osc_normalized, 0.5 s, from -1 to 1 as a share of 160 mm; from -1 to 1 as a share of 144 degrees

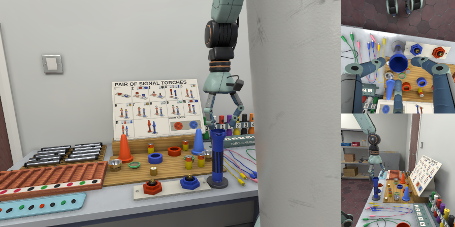R 339 -91 202, 0 1 -100, 62 78 0, 61, tips 0 -38 147, 33 19 147, -33 19 147. Base. Camera -134 303 351, 88 -43 -19, -45 -89 -3

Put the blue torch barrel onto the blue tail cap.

[0.006, 0.006, -0.145, -0.002, -0.002, 0.000, 0.15, 0.000, 0.000, 0.000, 0.000, 0.000, 0.000, 0.000, 0.000, 0.000, 0.000, 0.000, 0.000]
